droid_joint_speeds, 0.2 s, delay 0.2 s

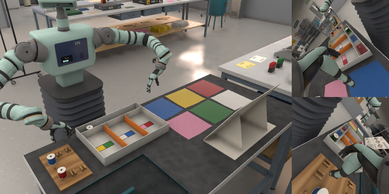R joints 26 64 -34 106 119 -77 -40, 379 -248 104, 0 1 -100, 1 100 1, 55, tips 13 6 104, 18 73 105, 3 73 105. L joints 16 77 -17 107 131 -80 -37, 381 337 176, 0 0 -100, -22 98 0, 81, tips 13 10 103, 18 -89 104, 3 -89 105. Torso joints 315. Base. Camera 1342 -539 856, -66 56 -50, 65 76 0

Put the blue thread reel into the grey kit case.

[0.02, 0.03, 0.08, -0.48, 0.31, -0.23, -0.40, 0.32, 0.000, 0.000, 0.000, 0.000, 0.000, 0.000, 0.000, 0.000, 0.000, 0.00, 0.00, 0.00, 0.00, 0.00, 0.00, 0.00, 0.00, 0.000, 0.000, 0.000, 0.000, 0.000, 0.000, 0.000, 0.000, 0.000, 0.000, 0.000, 0.000, 0.00]
